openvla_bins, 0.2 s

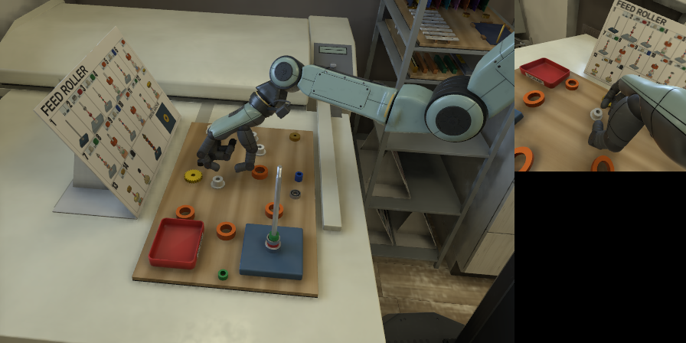R -70 0 962, -7 92 39, -100 -7 -2, 18, tips 22 30 129, 23 82 131, 7 52 89, -13 49 79. Base. Camera 663, 3 -77 -64

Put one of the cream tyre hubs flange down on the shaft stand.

123 123 135 128 128 128 39 128 128 128 128 128 128 128 128 128 128 128 128 128 128 128
